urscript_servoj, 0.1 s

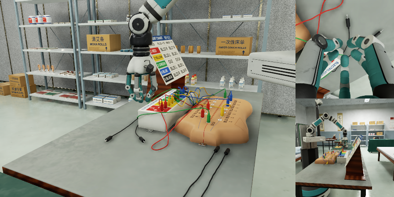R joints -61 42 92 0 47 27, 339 511 166, -1 -1 -100, 83 56 -1, 25, tips 0 -20 146, 20 -6 146, 12 17 147, -12 17 147, -20 -7 147. Torso joints 767. Base. Camera -458 756 395, 91 -30 -27, -32 -95 -1
servoj([-1.0704, 0.7281, 1.6094, 0.0009, 0.8136, 0.4793])
rq_move(215)
set_thumb([0.000, -0.020, 0.146])
set_index([0.020, -0.006, 0.146])
set_middle([0.012, 0.017, 0.147])
set_ring([-0.012, 0.017, 0.147])
set_little([-0.020, -0.007, 0.147])
set_torso([0.767])
set_base([0.000, 0.000, 0.0000])

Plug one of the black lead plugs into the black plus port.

servoj([-1.0766, 0.8506, 1.5403, 0.0033, 0.7488, 0.6061])
rq_move(214)
set_thumb([0.000, -0.020, 0.147])
set_index([0.019, -0.007, 0.146])
set_ring([-0.012, 0.016, 0.147])
set_little([-0.020, -0.006, 0.147])
set_base([0.000, 0.000, 0.0001])
